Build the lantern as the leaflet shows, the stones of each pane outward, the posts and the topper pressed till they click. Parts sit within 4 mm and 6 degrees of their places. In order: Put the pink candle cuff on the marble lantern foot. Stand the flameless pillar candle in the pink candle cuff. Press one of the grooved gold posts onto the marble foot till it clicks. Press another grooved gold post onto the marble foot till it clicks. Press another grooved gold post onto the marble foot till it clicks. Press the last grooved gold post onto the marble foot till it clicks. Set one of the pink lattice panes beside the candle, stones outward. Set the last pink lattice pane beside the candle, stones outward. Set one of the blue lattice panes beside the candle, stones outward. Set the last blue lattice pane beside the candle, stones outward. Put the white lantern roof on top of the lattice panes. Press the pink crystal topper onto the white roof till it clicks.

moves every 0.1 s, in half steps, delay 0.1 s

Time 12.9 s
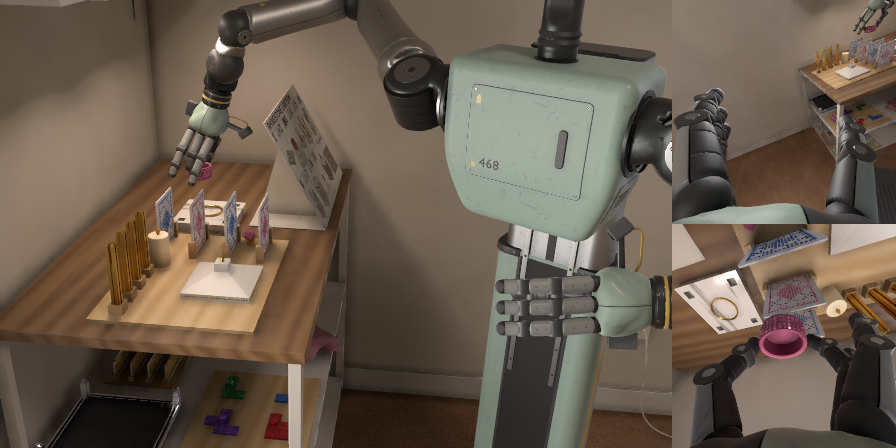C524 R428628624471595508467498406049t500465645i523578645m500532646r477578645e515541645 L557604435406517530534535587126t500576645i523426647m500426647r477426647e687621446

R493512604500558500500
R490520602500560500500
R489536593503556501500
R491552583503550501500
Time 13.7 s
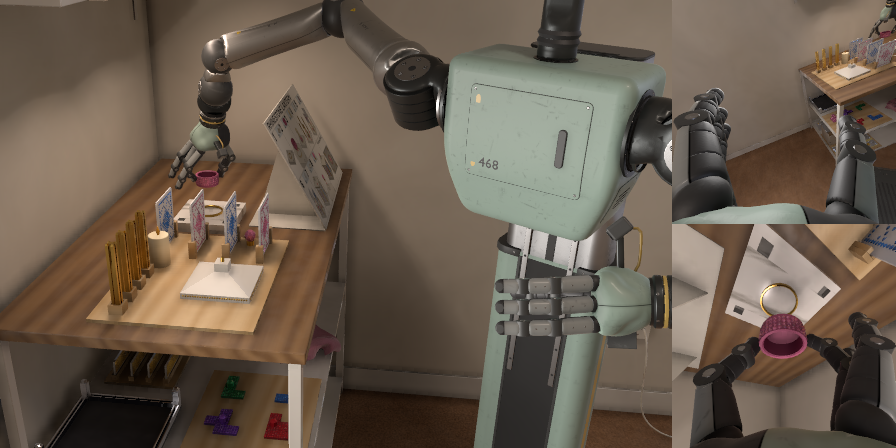C524 R425650660483595526414498450049t500465645i523578645m500532646r477578645e506550645 L556604435406517530534535587126t500576645i523426647m500426647r477426647e687621446

R502562499
R504538498
R504516500
hold
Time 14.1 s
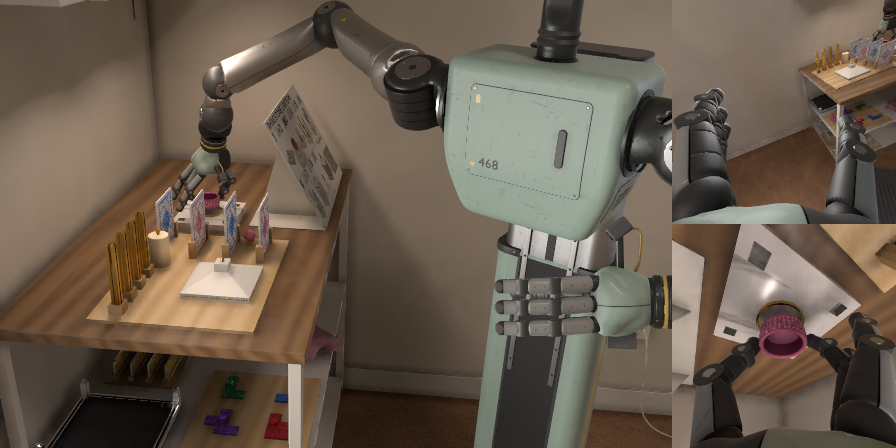C524 R425662660483595526413498450049t500465645i523578645m500532646r477578645e502556644 L556604435406517530534535587126t500576645i523426647m500426647r477426647e687621446

R504498498
hold
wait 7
R503500501
R505502504
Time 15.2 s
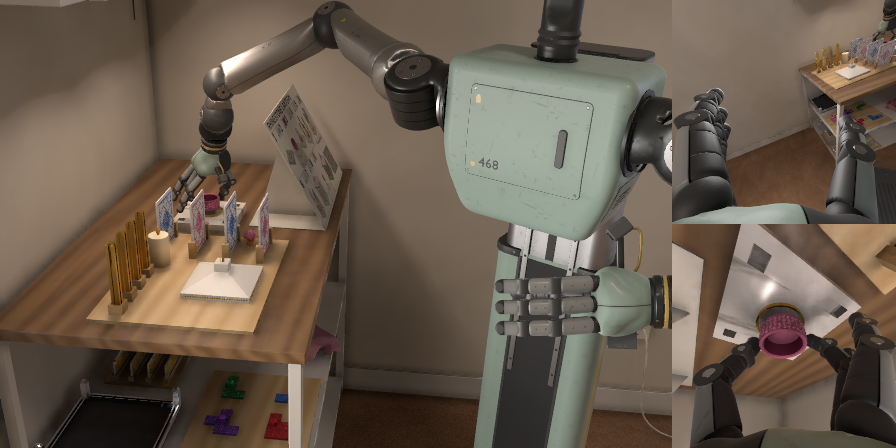C524 R425662660482595526413498450049t500465645i523578645m500532646r477578645e502556644 L556604435406517530534535587126t500576645i523426647m500426647r477426647e687621446

R505504504499500498500
R504504503
R503506501
R502508499
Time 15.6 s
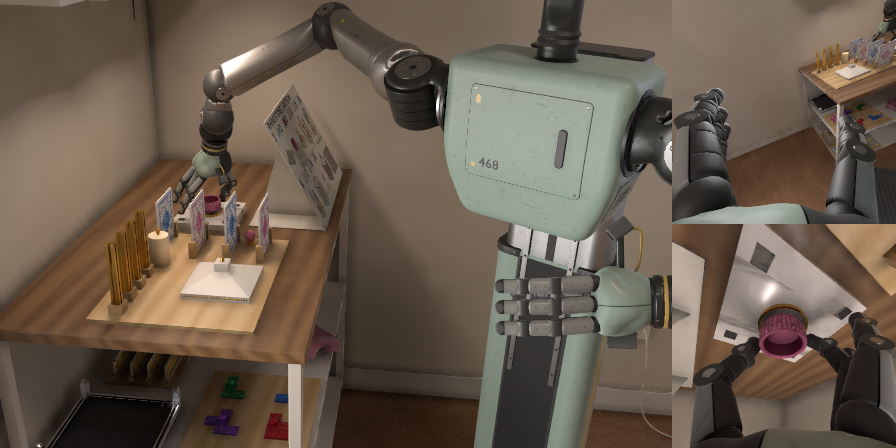C524 R426664661483595526413498450049t500465645i523578645m500532646r477578645e501557644 L556604435406517530534535587126t500576645i523426647m500426647r477426647e687621446

R502508499
R503508501
R503504501
hold
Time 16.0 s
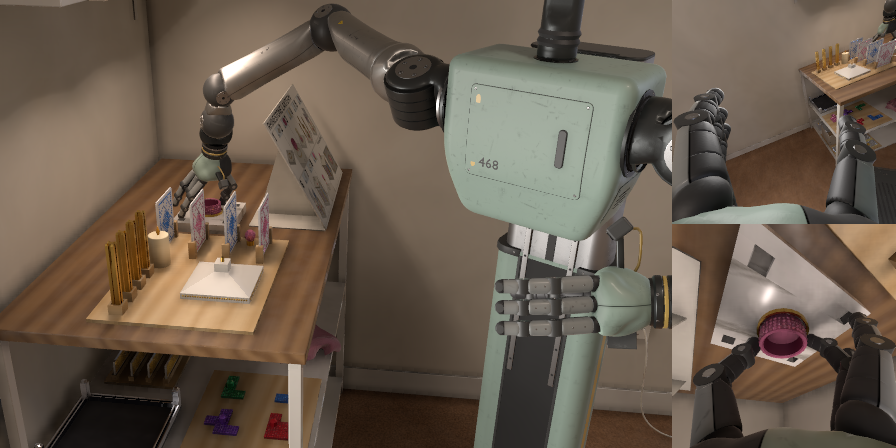C524 R426666661483595526413498450049t500465645i523578645m500532646r477578645e500557644 L556604435406517530534535587126t500576645i523426647m500426647r477426647e687621446

R502500499
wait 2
R503500501t500512498m500482496
R503502501t500501500m500498500
Rt500499500m500501500
hold
Rt500499500
Rt500499500m500499500
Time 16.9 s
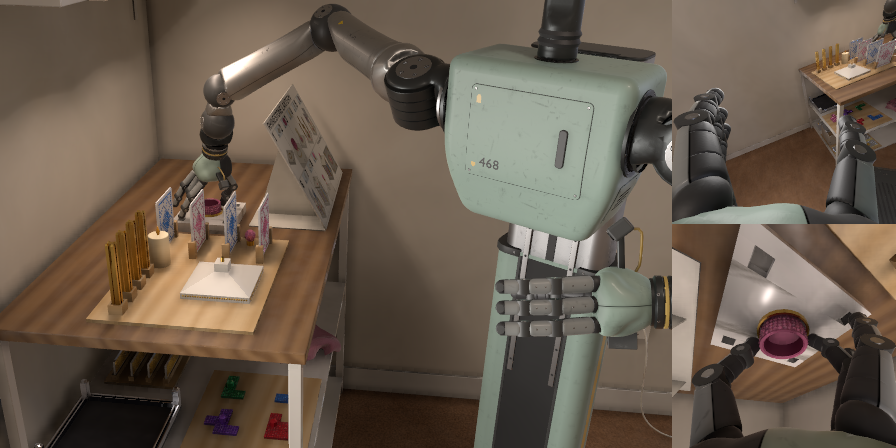C524 R426666661483595526413498450054t500463645i523578645m500534646r477578645e500558644 L557604435406517530534535587126t500576645i523426647m500426647r477426647e687621446

Rt500495500m500503500
Rt500491500i500512494m500509500r500512494
Rt500493500i500514492r500514492
Rt500497500i500514492m500505500r500514492
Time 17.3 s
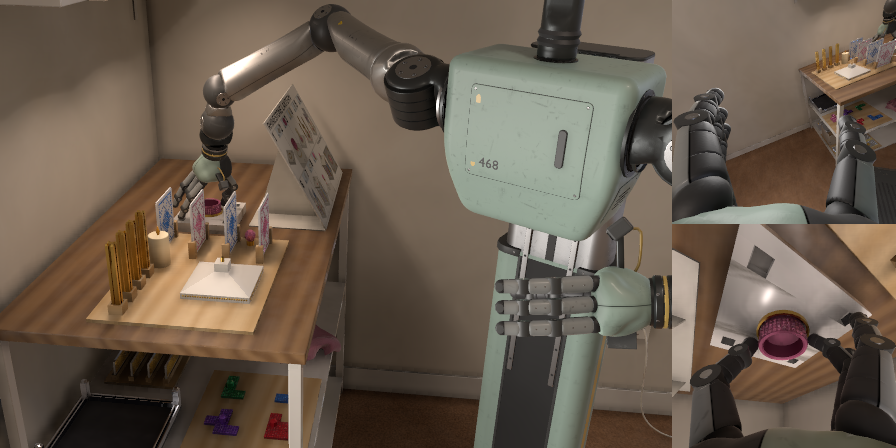C524 R426667661483595526413498450061t500459645i523581644m500537647r477581644e500558644 L556604435406517530534535587126t500576645i523426647m500426647r477426647e687621446

R502496499t500503500i500515488m500498500r500515488
R503482501i500511491m500494500r500511491
R503464501t500511499i500503497m500483498r500503497
R503440501t500502500i500503497m500499500r500504497
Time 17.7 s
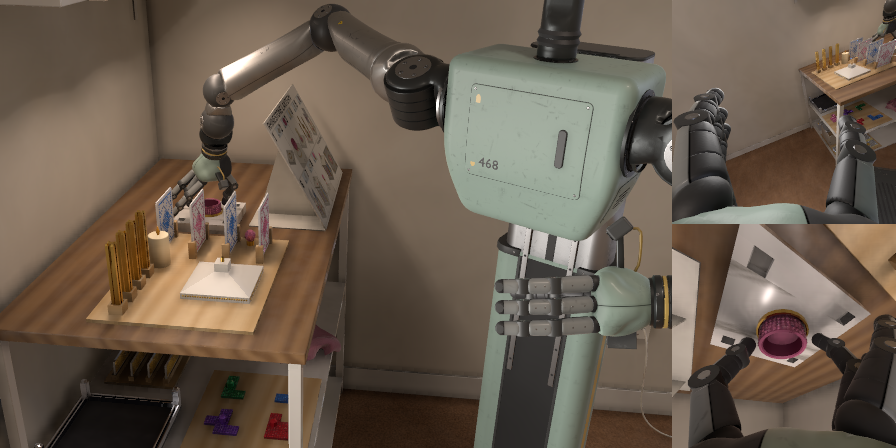C524 R426666661483595526413498450066t500457645i523597633m500541647r477597633e500557644 L556604435406517530534535587126t500576645i523426647m500426647r477426647e687621446

R502420499
R502404495500492500500i500503498r500502498e527468503
R499400485497482499500
R496408472496468497500
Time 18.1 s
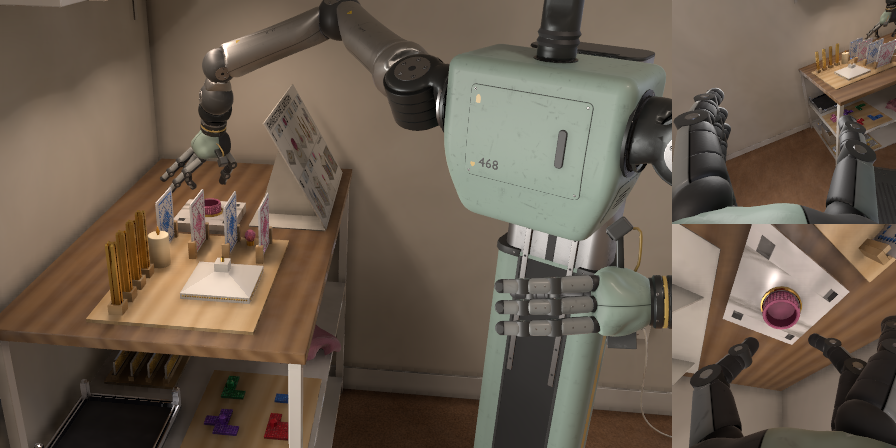C524 R426649660483595525414498448059t500460645i523602629m500537647r477603629e505551645 L556604435406517530534535587126t500576645i523426647m500426647r477426647e687621446

R491424459497456495500
R486442450497446495500
R484458445497440495500
R484468442498438496500
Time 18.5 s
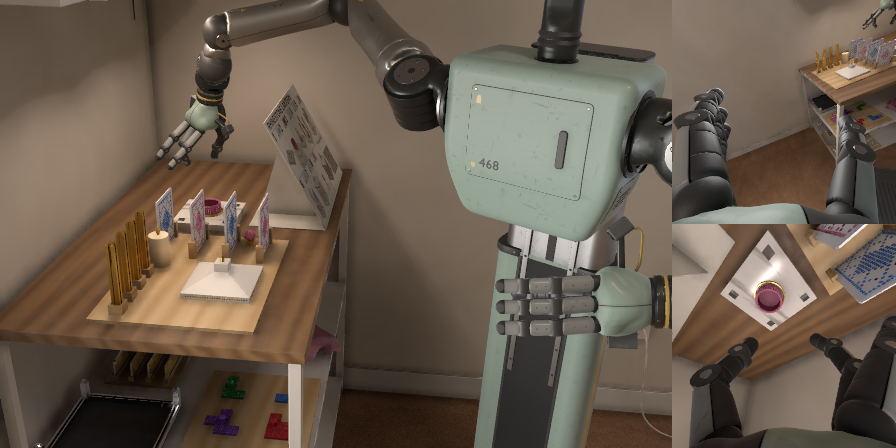C524 R423632652479596517435499424060t500460645i523603629m500538647r477602629e509543643 L557604435406517530534535587126t500576645i523426647m500426647r477426647e687621446

R485474440498438496500
R486478437498438496500
R487482434498438496500
R486486433498438496500
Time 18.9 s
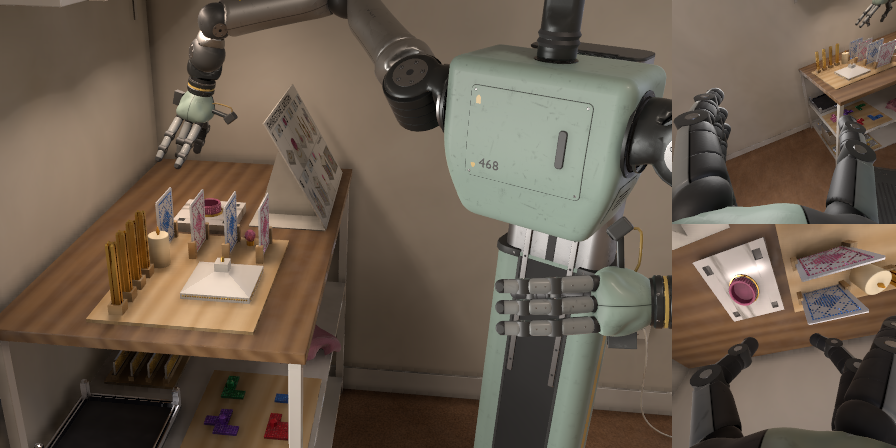C524 R419627638477597505476500403060t500460645i523603629m500538647r477602629e508539641 L557604435406517530534535587126t500576645i523426647m500426647r477426647e687621446

R485490431500438496500
R485492431500438496500
R485496431501438497500
R485498431503438496500
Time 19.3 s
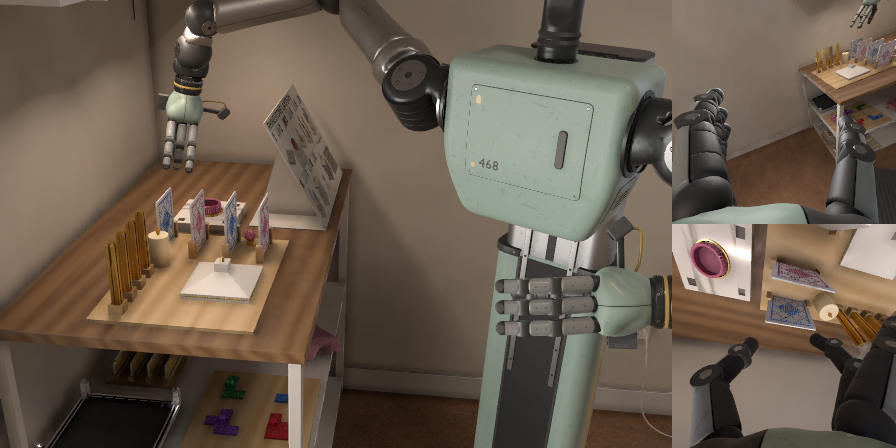C524 R415624622480598495524500403060t500460645i523603629m500538647r477602629e502537637 L556604435406517530534535587126t500576645i523426647m500426647r477426647e687621446

R486500428503436496500
R485510431501438497500
R486522437501444497500
R489546447501454497500
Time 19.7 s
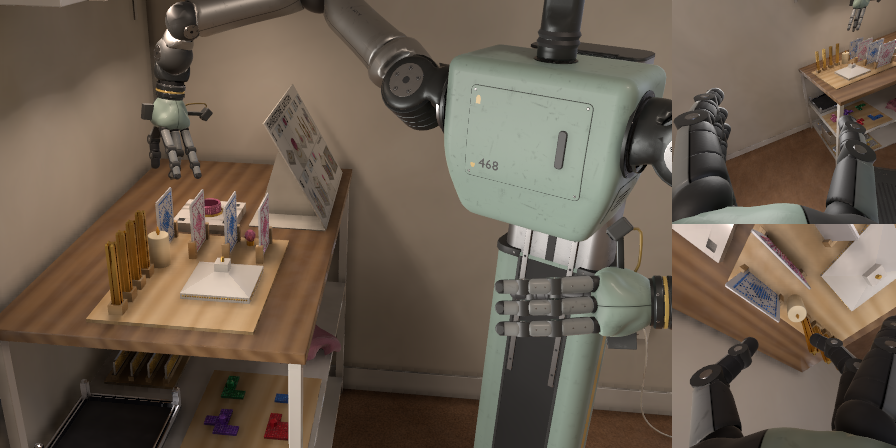C524 R411625607487599489566500425060t500460645i523603629m500538647r477602629e492536630 L556605435406517530534535587126t500576645i523426647m500426647r477426647e687621446

R492568461500464500500
R496580477500478500500
R500578491500492500500
R501560497
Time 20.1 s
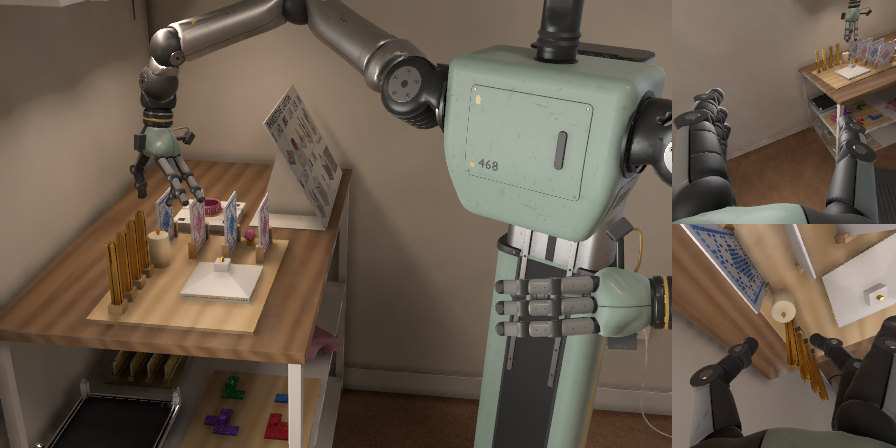C524 R409639597493599487584499446060t500460645i523603629m500538647r477602629e483542626 L556605435406517530534535587126t500576645i523426647m500426647r477426647e687621446

R502536499
R504516500
R504506500
hold
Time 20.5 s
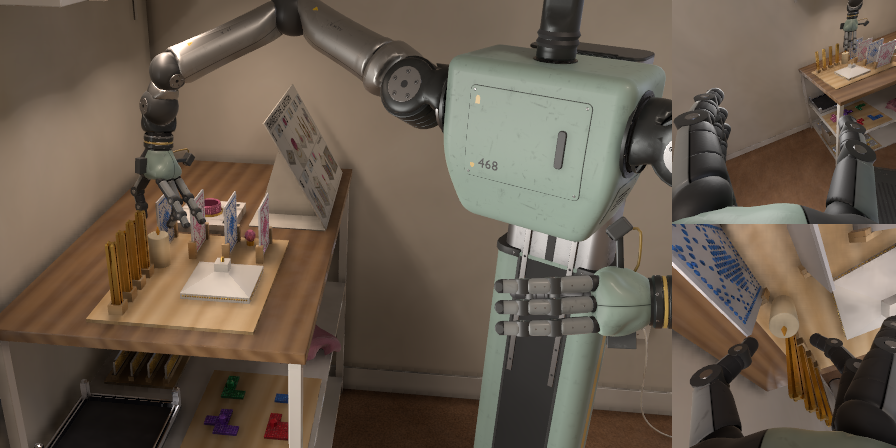C524 R409649597493599487584499446060t500460645i523603629m500538647r477602629e481547626 L556604435406517530534535587126t500576645i523426647m500426647r477426647e687621446

hold
hold
R503510501
R504524498498500501500
R504536498
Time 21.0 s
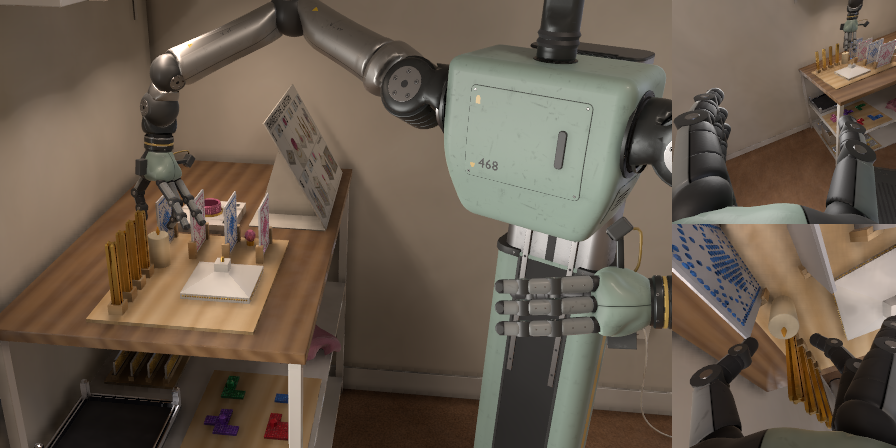C524 R409651597492599486584499446060t500460645i523603629m500538647r477602629e480548626 L556604435406517530534535587126t500576645i523426647m500426647r477426647e687621446

R502540499t500502500m500498500
R500536500t500505500m500495500
R502528499t500509500m500491500
R503514501t500511500m500489500
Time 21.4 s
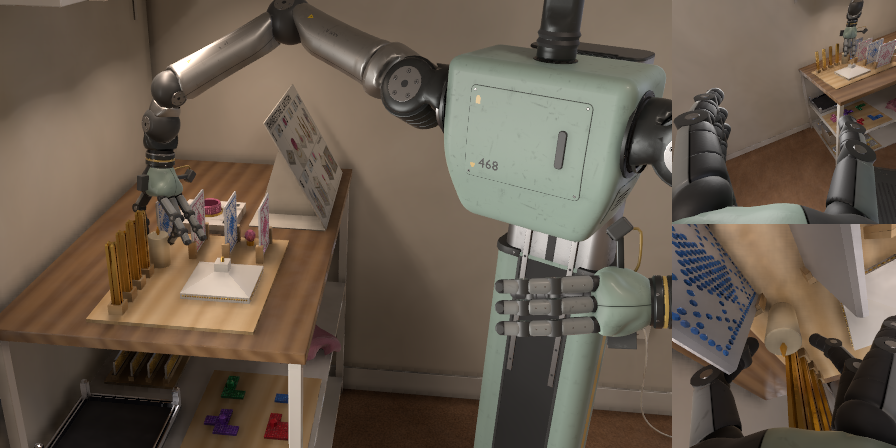C524 R409659597492599486584499446057t500461645i523603629m500536647r477602629e478552626 L556604435406517530534535587126t500576645i523426647m500426647r477426647e687621446

Rt500503500m500496500r500500501
Rt500510498i500498502m500485496r500498502
Rt500502500i500500499m500498500r500500501
Rt500503499m500496499
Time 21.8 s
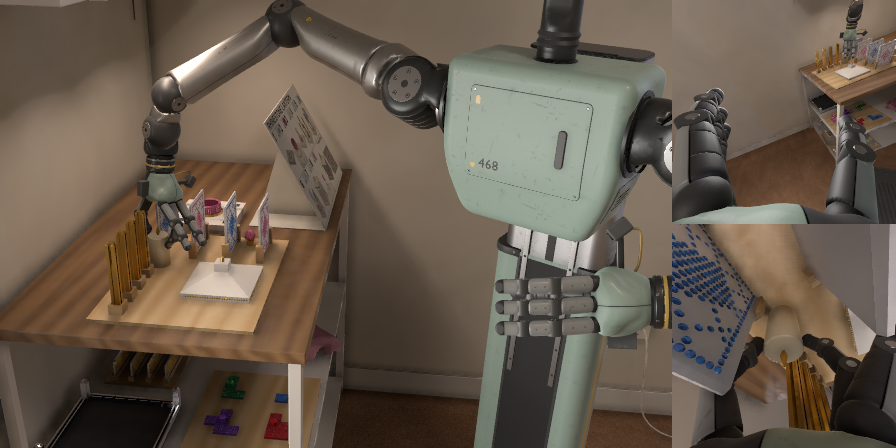C524 R409661597492599486584499446040t500469645i523602629m500527646r477602629e478553625 L556604435406517530534535587126t500576645i523426647m500426647r477426647e687621446

Rt500512497i500498501m500483495r500497503
Rt500521493i500497503m500470488r500494505
Rt500524492i500495504m500466486r500493506
Ri500495504m500466486r500493506
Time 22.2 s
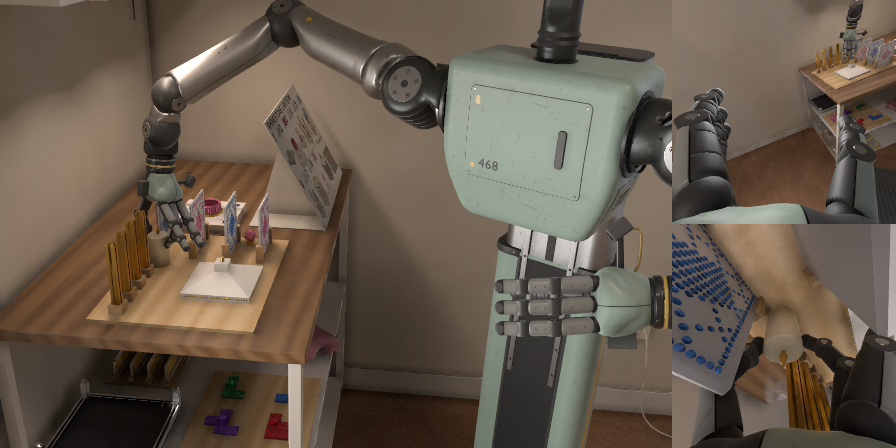C524 R408661597492599486584499446038t500471644i523597634m500526646r477599632e478553625 L556604435406517530534535587126t500576645i523426647m500426647r477426647e687621446

Ri500495504r500494505
R503494501i500496503m500467486r500495504
R503480501t500522493i500497502
R503462501
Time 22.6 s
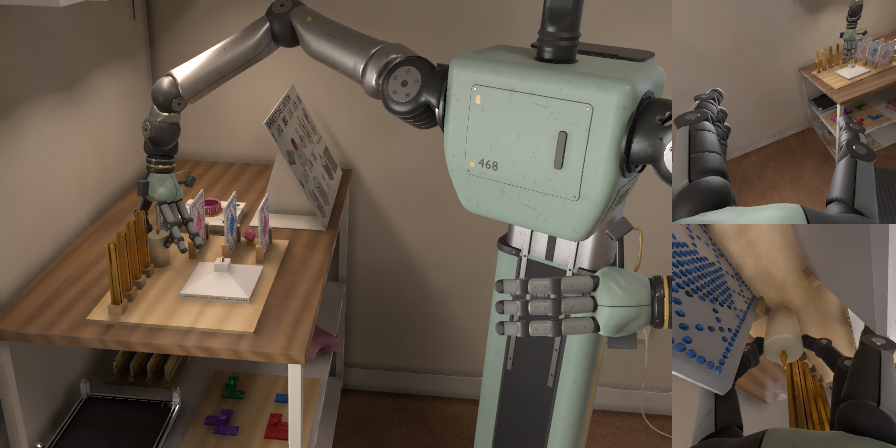C524 R408661597492599486584499446037t500471644i523591638m500526646r477592638e478553625 L556604435406517530534535587126t500576645i523426647m500426647r477426647e687621446

R503434501i500498501m500468487r500499501e516478507
R503408501
R504394500i500497502
R505390504i500496502
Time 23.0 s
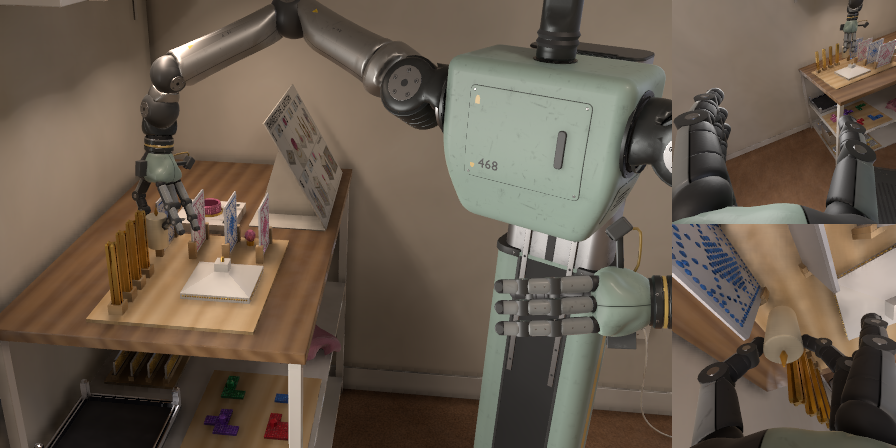C524 R408648597492599486584499446037t500471644i523588640m500526646r477589640e481547627 L556604435406517530534535587126t500576645i523426647m500426647r477426647e687621446

R510400515500510500500
R518414533500522500500
R530438559500540500500t500521493i500497502m500469487
R538460582501554497500
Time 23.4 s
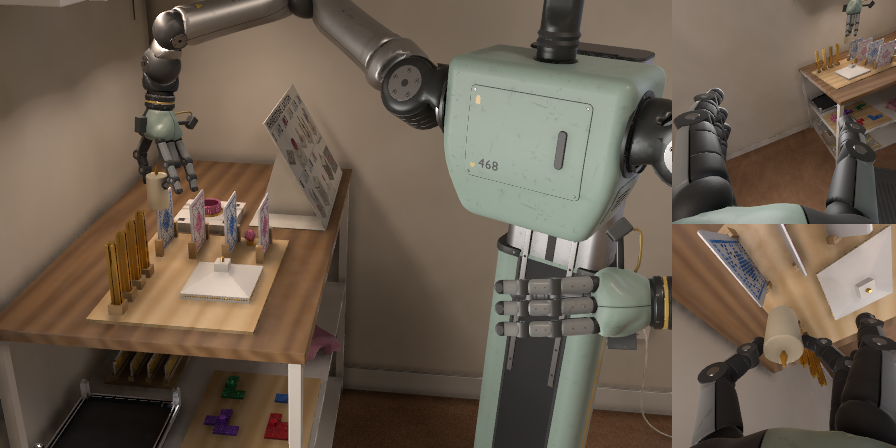C524 R410626600490599487580499440037t500471644i523584642m500526646r477588641e489537628 L556605435406517530534535587126t500576645i523426647m500426647r477426647e687621446

R529480598499562498500
R513496607500564500500t500522493i500499500m500468487
R496510609500562500500i500501499
R490520606502558499500
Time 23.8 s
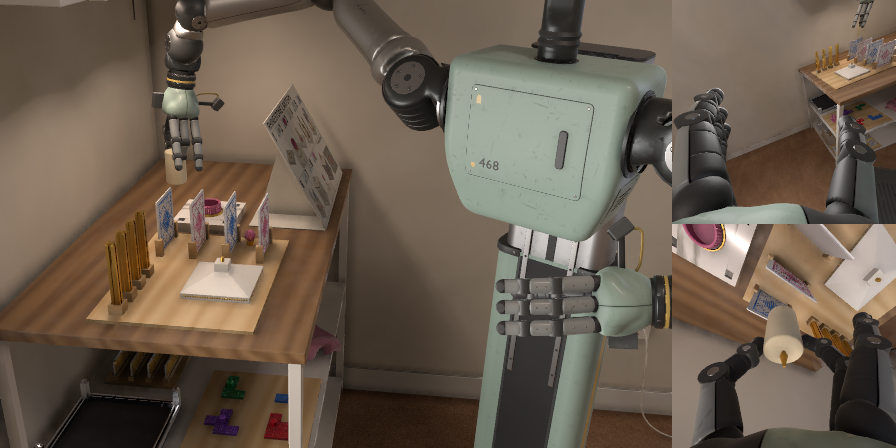C524 R416621621486599491545499411037t500471644i523582644m500526646r477588641e499535635 L557604435406517530534535587126t500576645i523426647m500426647r477426647e687621446

R500534600502554499500i500498501
R517546598500552500500
R533554589500550500500
R543560579501546502500
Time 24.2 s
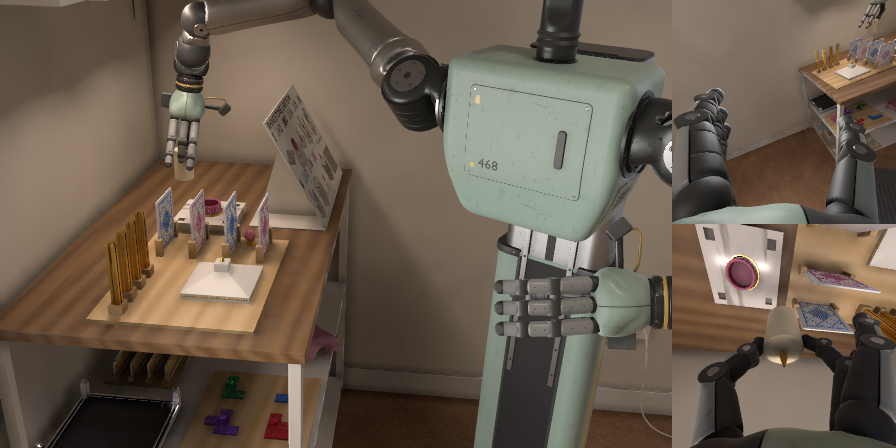C524 R416629644484599497504498400037t500471644i523581644m500526646r477588641e500540638 L556605435406517530534535587126t500576645i523426647m500426647r477426647e687621446

R542560568501538502500
R537558555500532500500
R522550531502520499500
R509538513
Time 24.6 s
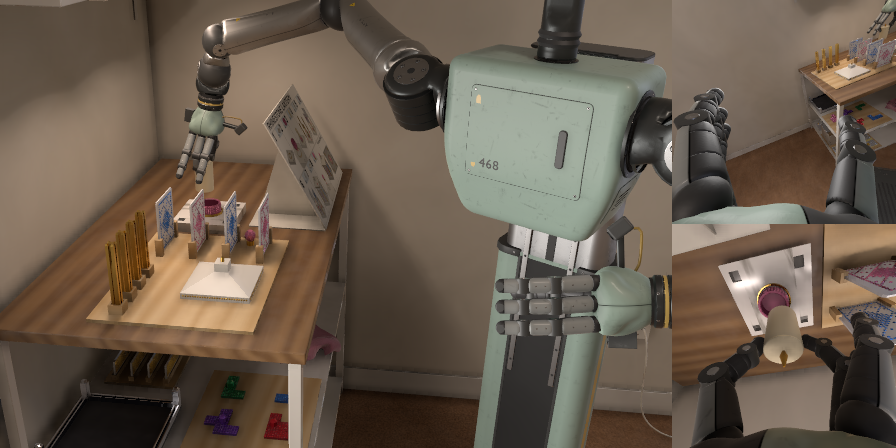C524 R424641658484599502477498403037t500471644i523580645m500526646r477588641e506547643 L557604435406517530534535587126t500576645i523426647m500426647r477426647e687621446

R504520503
R503504501501500502500
hold
hold
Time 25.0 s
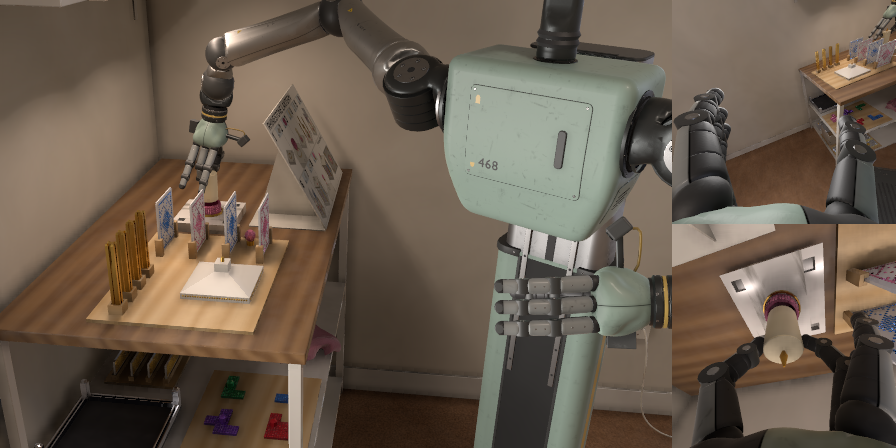C524 R426649661484599503471499404037t500471644i523580645m500526646r477588641e505550644 L556604435406517530534535587126t500576645i523426647m500426647r477426647e687621446

hold
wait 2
R504496498
hold
hold
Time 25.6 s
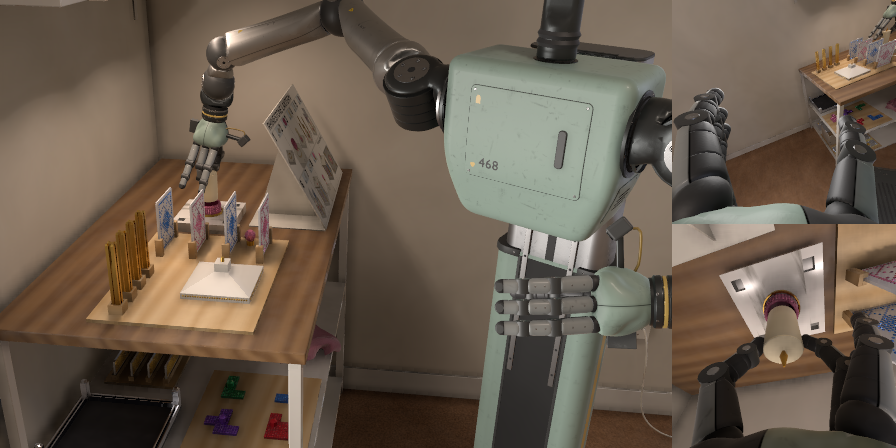C524 R426649661484599503471499404037t500471644i523580645m500526646r477588641e506550644 L556604435406517530534535587126t500576645i523426647m500426647r477426647e687621446

R502498499
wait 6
R503498501
R504502503499500503500
R506506503
R505506502
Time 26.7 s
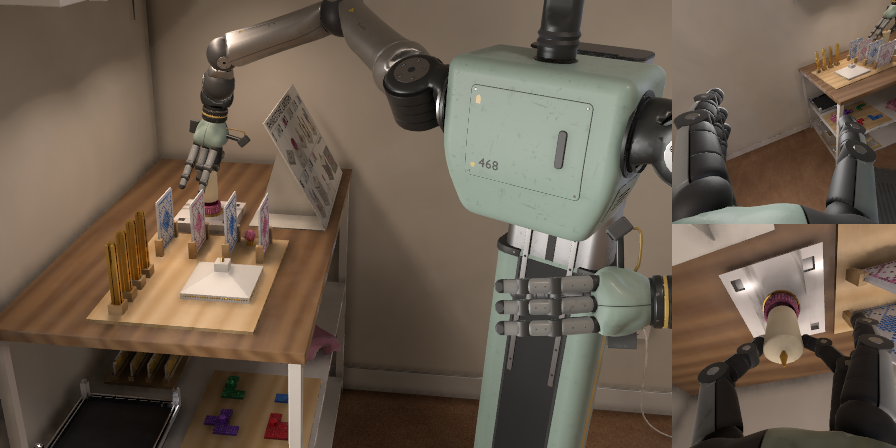C524 R426649661483599503471498404037t500471644i523580645m500526646r477588641e506550644 L556604435406517530534535587126t500576645i523426647m500426647r477426647e687621446

R503504501
R502504499
R502506499
R502506499
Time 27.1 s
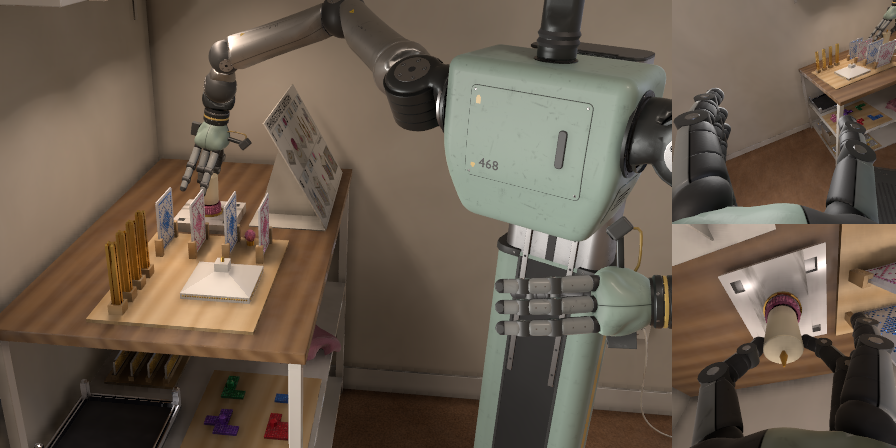C524 R426651661483598503471498404037t500471644i523580645m500526646r477588641e506551645 L556604435406517530534535587126t500576645i523426647m500426647r477426647e687621446

R503508501
R503508501
R503508501
R503508501
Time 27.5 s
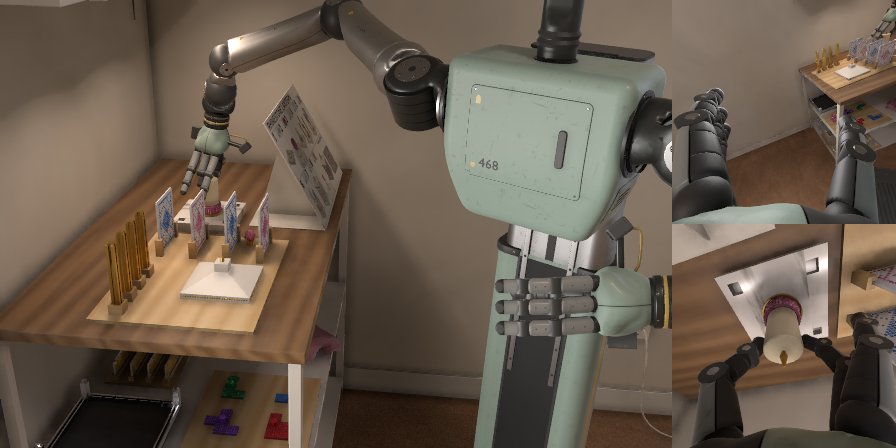C524 R426653661483598503471498404037t500471644i523580645m500526646r477588641e506552645 L556604435406517530534535587126t500576645i523426647m500426647r477426647e687621446

R502508499
R502508499
R504508498
R504506498
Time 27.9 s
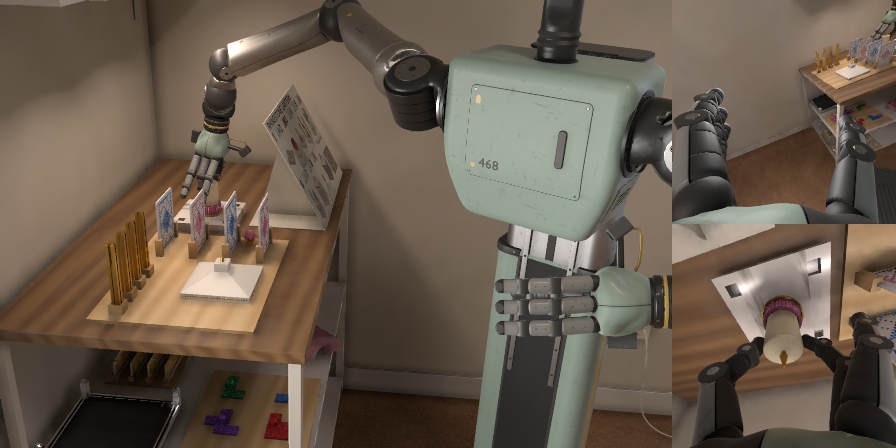C524 R426656661483598503471498404037t500471644i523580645m500526646r477588641e505553645 L556604435406517530534535587126t500576645i523426647m500426647r477426647e687621446

R502502499
R503500501
hold
hold
R503502501t500515496m500477493r500501500
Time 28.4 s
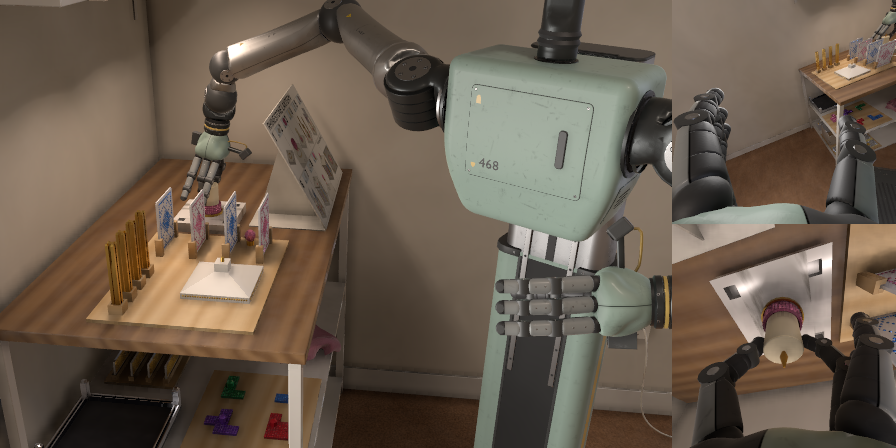C524 R426657661483598503471498404037t500471644i523580645m500526646r477588641e505553645 L557604435406517530534535587126t500576645i523426647m500426647r477426647e687621446

Rt500504499m500493498
Rt500499500m500500501
Rm500501500r500500501
R502502499t500499500r500498501
R502502499t500499500r500499500
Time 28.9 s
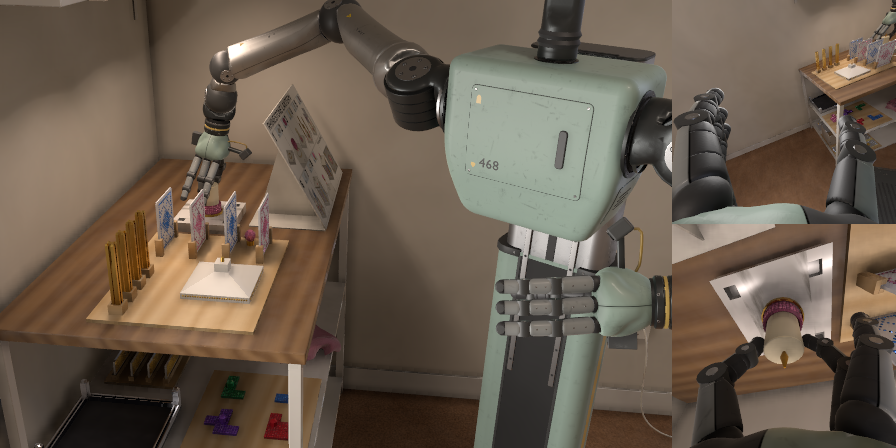C524 R426657661483598503471498404041t500470644i523580645m500528647r477588640e505553645 L557604435406517530534535587126t500576645i523426647m500426647r477426647e687621446

Rt500497500m500502500e505508504
Rt500492500i500508495m500508500r500509494
Rt500490500i500513492m500509500r500509494
Rt500494500i500516489r500514490
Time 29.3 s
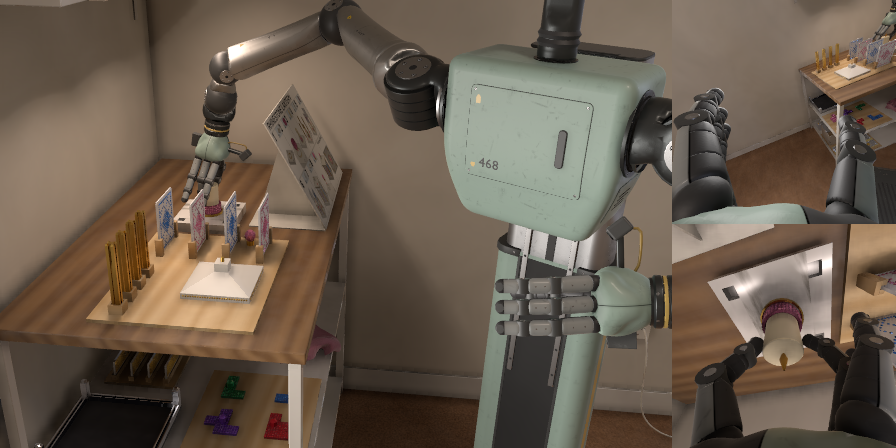C524 R426657661483598503471498404046t500466644i523582644m500530646r477584643e505555646 L556604435406517530534535587126t500576645i523426647m500426647r477426647e687621446

Rt500498500i500513491m500503500r500510493
R503490501t500505500i500511491m500495500r500513490
R503474501t500508500m500491500
R503454496498502501500t500511500i500504497m500488500
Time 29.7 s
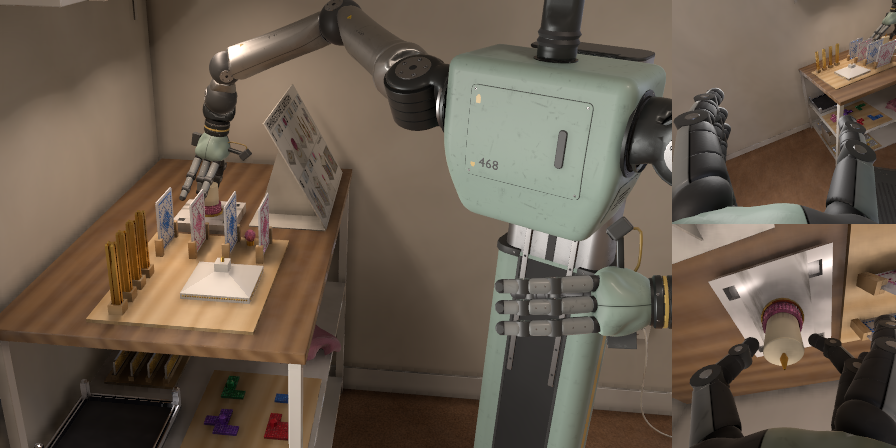C524 R426657661483598503471498404058t500461644i523597633m500536646r477595636e505554645 L556604435406517530534535587126t500576645i523426647m500426647r477426647e687621446

R501432490t500511500m500490500
R497420474501506502500t500504500i500500501m500494499
R491422450501514502500t500516496i500497503m500477492r500499500
R486434428501520502500t500501500i500499500m500499500r500502498
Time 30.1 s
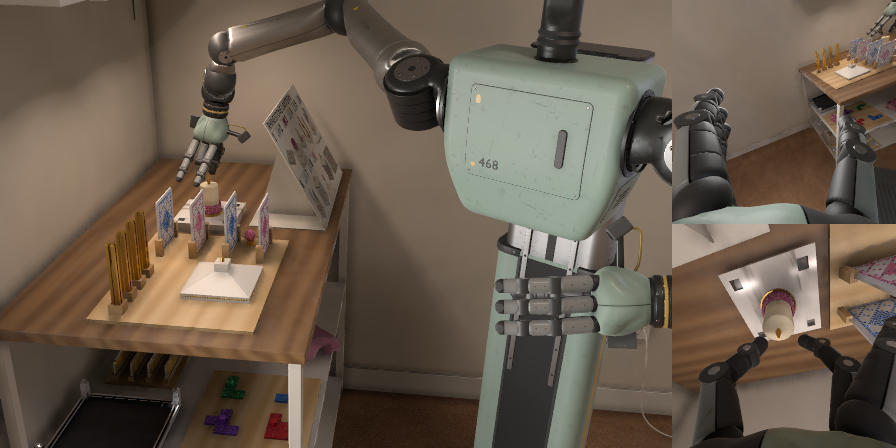C524 R426644658482598503469497405034t500472644i523603629m500524646r477601631e508548645 L556604435406517530534535587126t500576645i523426647m500426647r477426647e687621446

R481450412501522502500t500502501m500504502
R477458405501524502500i500501499r500503498
R478462407502524504500i500502498r500504496e471486480
R479462404502524504500r500503497e467474473
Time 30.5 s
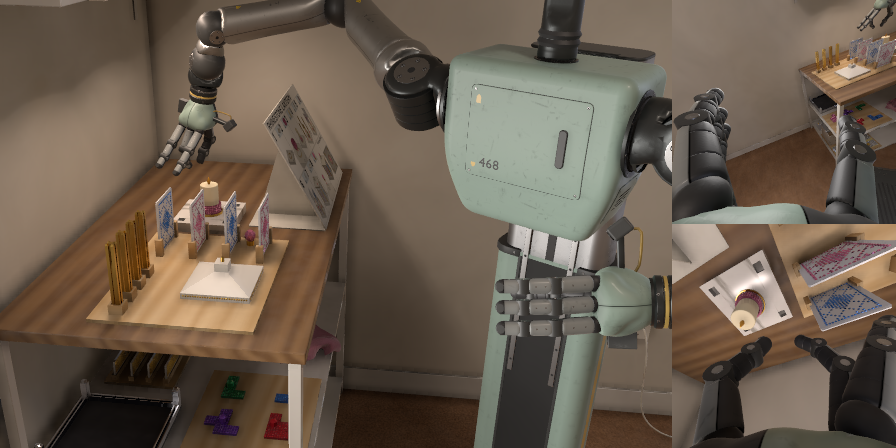C524 R421632640481598507453498412027t500476644i523599632m500521646r477600632e506545643 L557604435406517530534535587126t500576645i523426647m500426647r477426647e687621446

R481462403500524504500i500504496r500502498e461462462
R481468403500526504500i500504496e458458452
R482476400500528504500e450464447
R481482399500530504500e446466439
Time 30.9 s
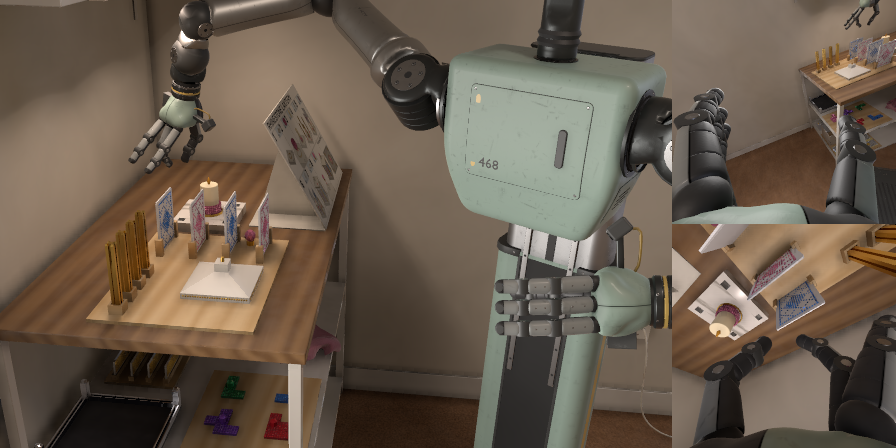C524 R416624619480597512438497422028t500476645i523599632m500522646r477602629e497537635 L556605435406517530534535587126t500576645i523426647m500426647r477426647e687621446

R480490401502532504500e444464428
R481500399502532504500e438480425
R480504397502532504500e433502427
R479508404503534505500e434516429
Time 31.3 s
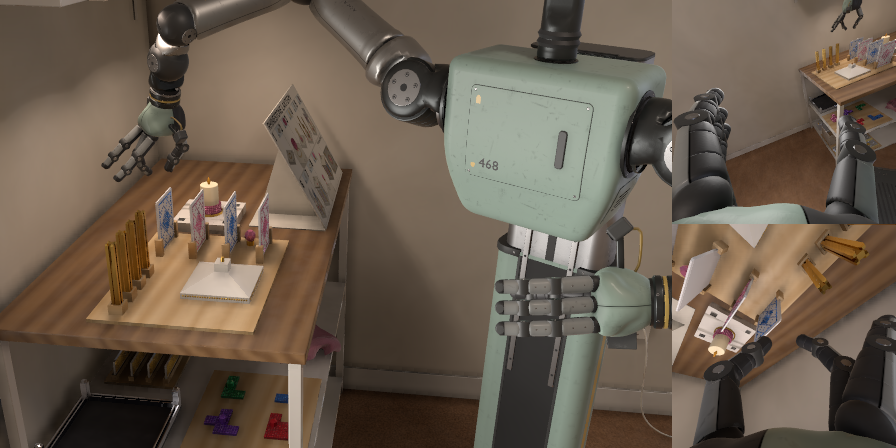C524 R411622600480596518423496436028t500476645i523599633m500522646r477602629e484531620 L556604435406517530534535587126t500576645i523426647m500426647r477426647e687621446

R483512411503532505500e440514424
R483512416502532504500e448500410
R484508417502536504500e459480388
R484508417505538504500e470472371
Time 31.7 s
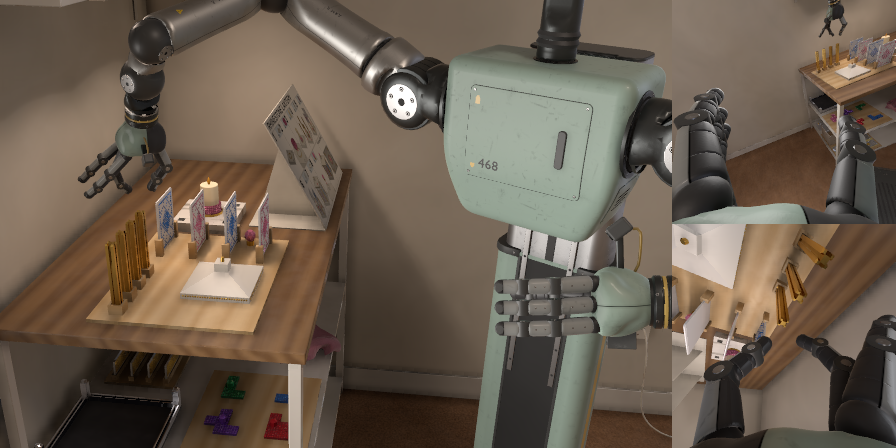C524 R406624579483595525410495457028t500476645i523599633m500522646r477602629e471532602 L556605435406517530534535587126t500576645i523426647m500426647r477426647e687621446

R482508414506540503500e471488361
R479508409506546503500e470514354
R481512417506546503500
R487520434505536504500
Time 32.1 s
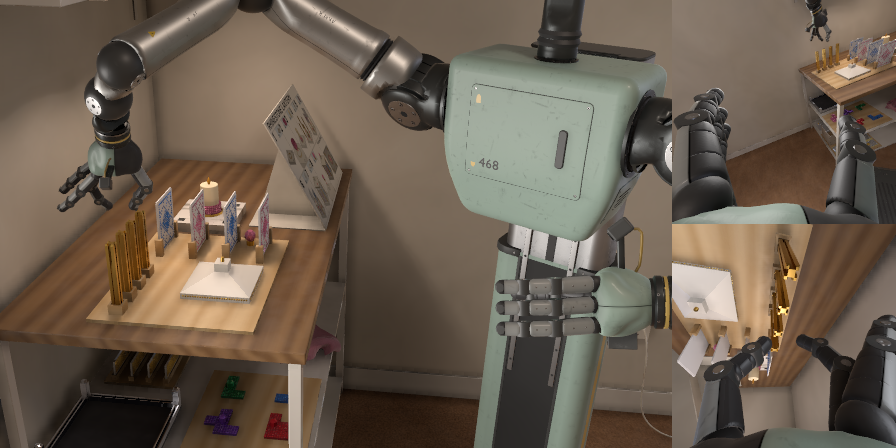C524 R401627557491594534401494490028t500476645i523599633m500522646r477602629e464530572 L557605435406517530534535587126t500576645i523426647m500426647r477426647e687621446

R493524463502522504500
R499526485501510502500
R502518499
R501508502
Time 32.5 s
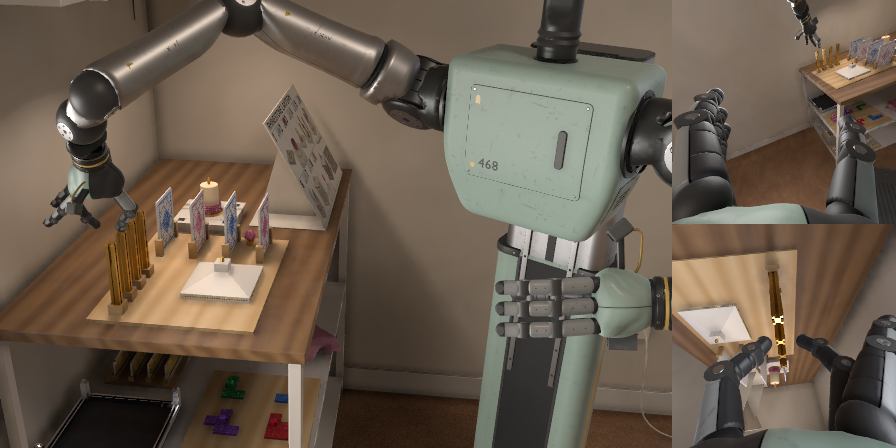C524 R399632546496592538401492509028t500476645i523599633m500522646r477602629e461537557 L557605435406517530534535587126t500576645i523426647m500426647r477426647e687621446

R501502502500500500500
hold
R503498501
hold
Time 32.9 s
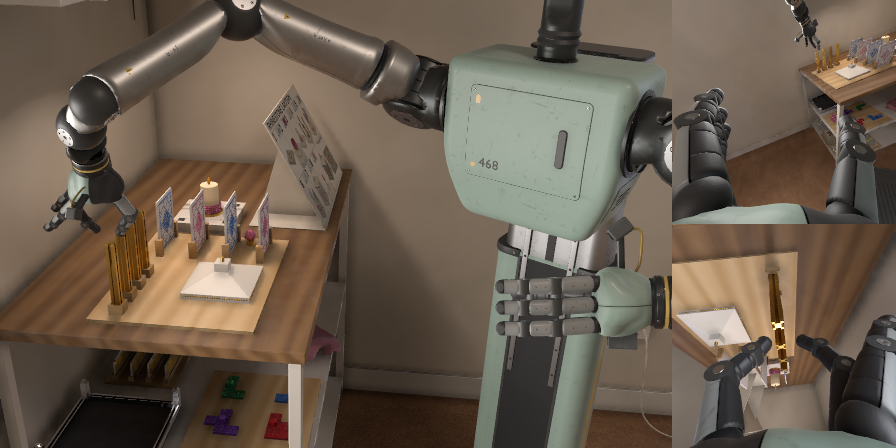C524 R399634546496592538401492509028t500476645i523599633m500522646r477602629e461538556 L557605435406517530534535587126t500576645i523426647m500426647r477426647e687621446

hold
hold
hold
R503500505
hold
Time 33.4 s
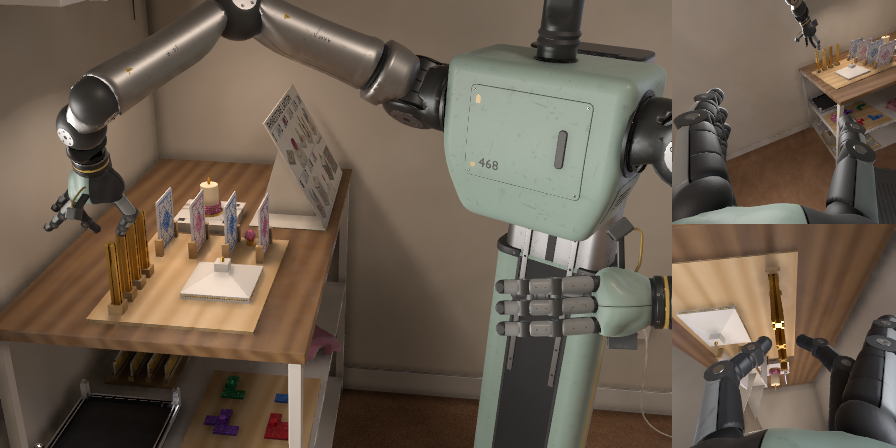C524 R399634546496592538401492509028t500476645i523599633m500522646r477602629e461538556 L557605435406517530534535587126t500576645i523426647m500426647r477426647e687621446

hold
hold
R506512494
R508528489499500498500t500501500m500499500
R506536494t500505500m500495500
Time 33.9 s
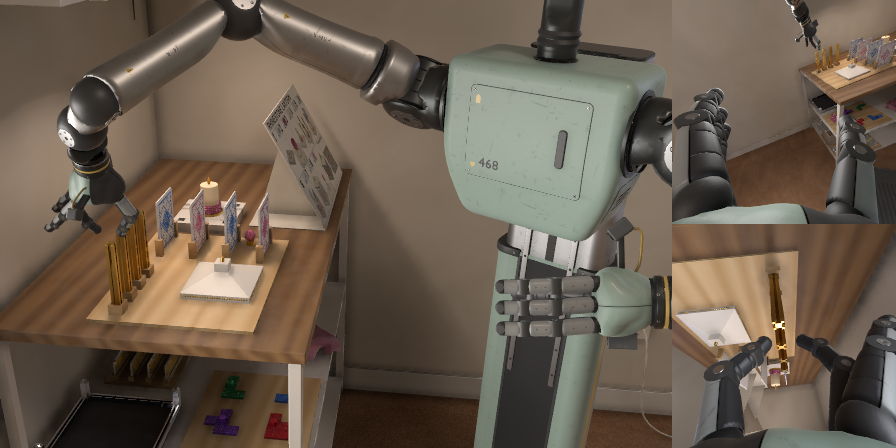C524 R399635546496592538401492509028t500476645i523599633m500522646r477602629e461539556 L557604435406517530534535587126t500576645i523426647m500426647r477426647e687621446

R502532499t500508500m500492500
R503520501t500505500m500495500
Rt500505500m500495500
Rt500502500m500498500
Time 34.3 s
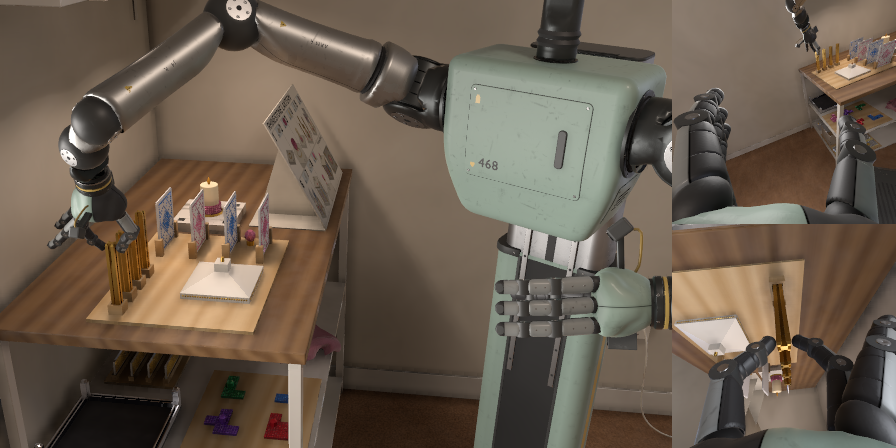C524 R400642545497593538401493509016t500482645i523599633m500516646r477602629e459542555 L556605435406517530534535587126t500576645i523426647m500426647r477426647e687621446

Rt500510496i500503498m500485494r500498502
Rt500522489i500500499m500468481r500494505
Rt500530483i500496503m500458471
Rt500527485i500494505m500461474r500494505
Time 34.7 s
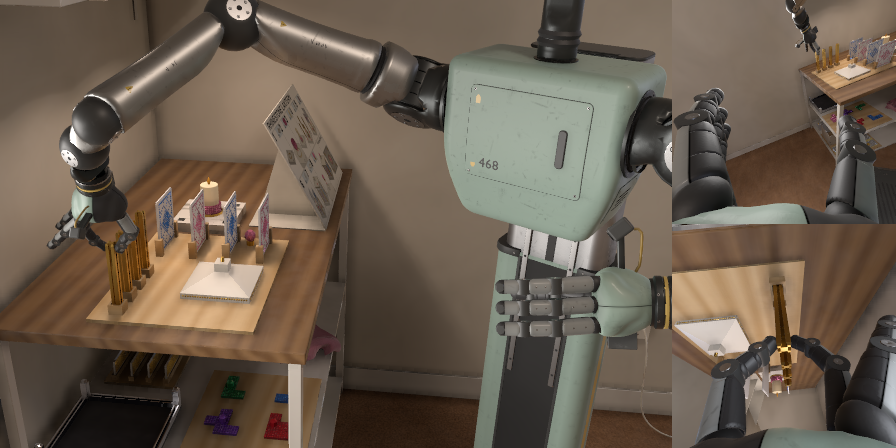C524 R400642545497593538401493509010t500485644i523599632m500513645r477601631e459542556 L557605435406517530534535587126t500576645i523426647m500426647r477426647e687621446

Ri500494505r500494505
R501496502i500493505m500462475r500493505
R501482502i500494504r500493505
R501466502i500494504r500494504
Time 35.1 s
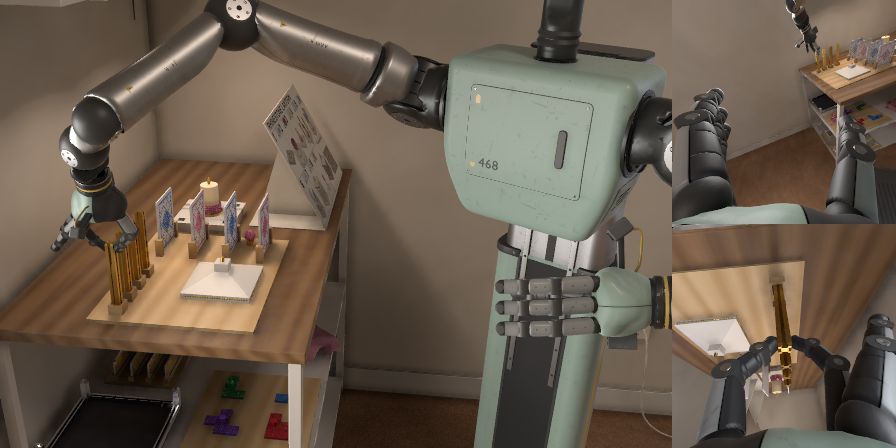C524 R400642545497593538401493509009t500486644i523594637m500513645r477594636e459542556 L557604435406517530534535587126t500576645i523426647m500426647r477426647e687621446

R497454506i500494503r500494504
R490450515
R470464533i500496502
R452480554i500495503r500499500
